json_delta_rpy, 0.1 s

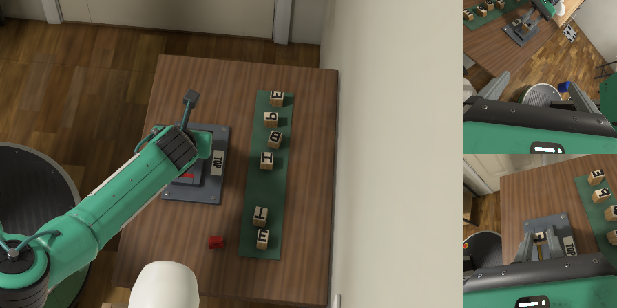R 566 -256 69, 27 64 -72, 92 -38 0, 27. L 523 55 241, -18 -75 -63, -92 -9 38, 110. Base. Camera 425 -1118 1340, 14 52 -84, 97 -25 1

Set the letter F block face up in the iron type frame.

{"right": {"grip": 0.00}}
